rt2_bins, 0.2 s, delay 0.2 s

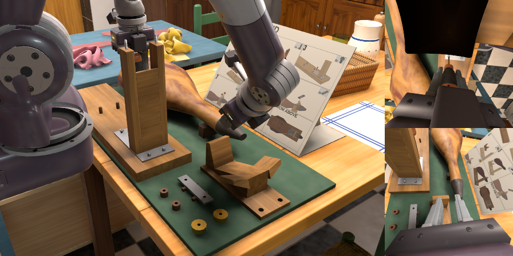R 450 -140 923, 24 70 -67, 94 -1 33, 30. L 358 128 951, 0 0 -100, -100 9 0, 30. Base. Camera -29 -690 1310, 49 72 -50, 82 -57 -1

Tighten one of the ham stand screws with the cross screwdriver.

0 128 128 128 128 128 128 174 128 128 128 128 129 80 255 128 128 128
